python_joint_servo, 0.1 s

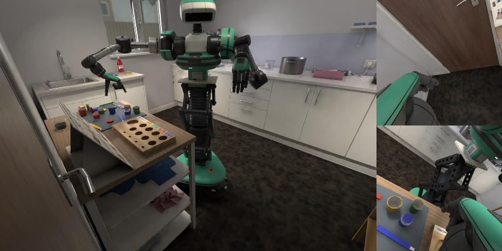R joints 110 73 -124 76 124 -104 -138, 355 -464 1052, 0 1 -100, -73 68 0, 72, tips 15 -12 123, 15 105 124, 6 43 75, -10 40 66, -22 39 60. L joints 19 40 0 132 39 -104 27, 420 267 1128, 0 0 -100, -100 0 0, 96, tips 15 12 123, 21 -106 124, 4 -106 125, -13 -107 122, -28 -104 102. Torso joints 376. Base. Camera 1271 239 1347, -86 -22 -46, -23 97 -3
right.servo_j([1.927, 1.281, -2.168, 1.322, 2.172, -1.813, -2.402])
right.gripper.move(0.072)
right.move_thumb(0.015, -0.012, 0.123)
right.move_index(0.015, 0.105, 0.124)
right.move_middle(0.006, 0.043, 0.075)
right.move_ring(-0.010, 0.040, 0.066)
right.move_little(-0.022, 0.039, 0.060)
left.servo_j([0.330, 0.704, 0.006, 2.310, 0.687, -1.816, 0.465])
left.gripper.move(0.096)
left.move_thumb(0.015, 0.012, 0.123)
left.move_index(0.021, -0.106, 0.124)
left.move_middle(0.004, -0.106, 0.125)
left.move_ring(-0.013, -0.107, 0.122)
left.move_little(-0.028, -0.104, 0.102)
torso.move(0.376)
base.move(0.000, 0.000, 0.000)

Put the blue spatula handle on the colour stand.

right.servo_j([1.905, 1.266, -2.172, 1.311, 2.171, -1.797, -2.406])
right.gripper.move(0.068)
right.move_thumb(0.015, -0.009, 0.124)
right.move_index(0.015, 0.097, 0.126)
right.move_ring(-0.010, 0.040, 0.067)
right.move_little(-0.021, 0.039, 0.060)
